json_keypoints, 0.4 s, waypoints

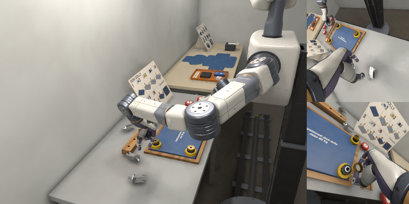R 351 -159 78, 1 0 -100, 99 -15 1, 18, tips 17 25 106, 17 71 107, 6 45 63, -10 42 56, -22 42 51. L 492 379 184, 11 22 -97, 41 88 25, 28, tips 15 -17 124, 15 -76 125, 6 -44 74, -10 -40 66, -21 -39 59. Base. Camera 88 1218 847, 35 -83 -44, -93 -37 -4
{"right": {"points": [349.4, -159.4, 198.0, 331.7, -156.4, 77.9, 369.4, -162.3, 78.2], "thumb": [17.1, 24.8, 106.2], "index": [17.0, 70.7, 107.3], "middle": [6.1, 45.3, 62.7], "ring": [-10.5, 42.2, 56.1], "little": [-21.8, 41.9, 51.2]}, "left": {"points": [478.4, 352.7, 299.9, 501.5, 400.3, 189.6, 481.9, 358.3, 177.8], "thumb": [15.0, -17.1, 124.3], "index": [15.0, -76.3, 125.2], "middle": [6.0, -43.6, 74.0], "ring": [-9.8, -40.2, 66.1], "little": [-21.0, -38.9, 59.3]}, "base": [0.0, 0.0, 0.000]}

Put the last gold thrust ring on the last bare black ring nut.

{"right": {"points": [344.4, -140.3, 181.8, 334.2, -138.4, 61.7, 356.9, -142.0, 61.9], "thumb": [17.1, 31.6, 104.1], "index": [18.1, 63.7, 104.9], "middle": [6.1, 44.4, 63.5], "ring": [-10.7, 42.4, 55.8], "little": [-21.0, 40.9, 52.1]}, "left": {"points": [478.8, 352.5, 300.0, 501.5, 400.2, 189.6, 481.6, 358.4, 177.8], "thumb": [15.3, -16.9, 124.3], "index": [15.2, -75.7, 125.1], "middle": [5.7, -43.8, 74.0], "ring": [-9.8, -40.4, 65.7], "little": [-20.6, -38.9, 59.4]}}
